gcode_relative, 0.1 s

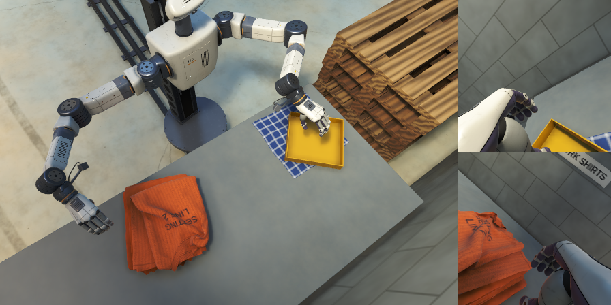R 451 -718 977, 39 5 -92, 91 10 40, 50, tips 15 14 124, 21 79 125, 4 80 125, -13 79 121, -27 82 109. L 728 113 1002, 42 5 -91, -90 -12 -42, 60, tips 15 -9 124, 21 -84 125, 4 -84 125, -12 -85 122, -28 -87 109. Base. Camera 881 -526 2006, -28 29 -91, 68 73 2

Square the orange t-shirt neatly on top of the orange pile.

T1 G91 G1 X-4.2 Y6.6 Z-2.9 A0.6 B-2.3 C1.9 S50.5
T2 G91 G1 X0.0 Y0.0 Z0.0 A0.0 B0.0 C0.0 S60.5
